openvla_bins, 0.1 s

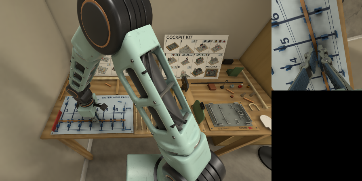R -219 161 704, 0 62 79, 2 79 -62, 7. Base. Head -1 52. Camera 1536, 0 -62 -78

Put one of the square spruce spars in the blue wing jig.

128 128 128 128 128 128 40 128 128 128 128 128
